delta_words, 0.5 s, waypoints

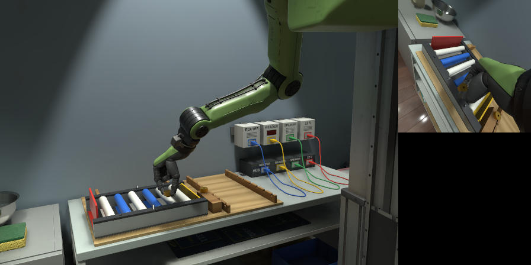R -98 333 913, 5 100 -6, -80 7 59, 10, tips 15 30 124, 16 65 125, 7 45 62, -10 43 55. Base. Camera 437, 0 18 98, 100 3 0

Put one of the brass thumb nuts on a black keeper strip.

R left 39 down 5 near 21 tipaway 3 ccw 15 tipleft 3 close 10t501510498i501489497m500500500r500500500 B500500500
